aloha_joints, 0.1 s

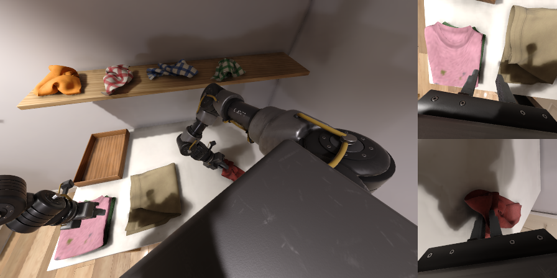R joints 76 14 -138 88 -76 9 29, 332 -336 809, -47 -50 -73, -50 -53 69, 10. L joints 89 37 -112 119 -65 -18 -41, 454 229 933, 12 -6 -99, -49 -87 0, 40. Torso joints 833. Base. Head -38 52. Camera 109 -46 1522, 49 -38 -79, -62 -79 0
[1.549, 0.644, -1.958, 2.068, -1.132, -0.311, -0.712, 0.36, 1.324, 0.247, -2.402, 1.540, -1.333, 0.159, 0.510, 0.09, 0.833, 0.000, 0.000, 0.000, -0.664, 0.907]

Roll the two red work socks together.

[1.549, 0.644, -1.958, 2.069, -1.133, -0.311, -0.712, 0.36, 1.345, 0.260, -2.362, 1.574, -1.325, 0.162, 0.552, 0.07, 0.833, 0.000, 0.000, -0.001, -0.663, 0.907]
